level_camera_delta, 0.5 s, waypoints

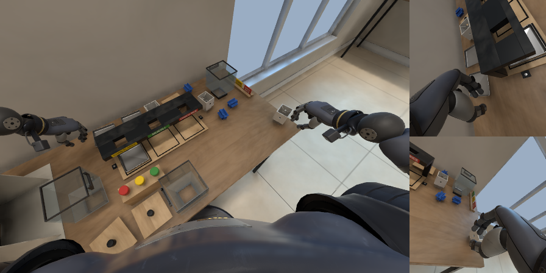R 349 455 343, -8 97 24, -31 -26 91, 16, tips 15 31 124, 24 63 125, 7 62 125, -10 40 66, -22 39 59. L -505 518 297, -29 95 -7, -53 -22 -82, 20, tips 15 -29 124, 24 -64 125, 6 -64 125, -10 -40 66, -21 -39 59. Base. Camera 1406, 0 85 52, 100 0 0

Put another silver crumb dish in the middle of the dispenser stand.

R500500500500500500501t500500500i500500500m500500500r500500500l500501500 L466588563526554464501t500500500i500500500m500500500r500500500l500500500 B500500500
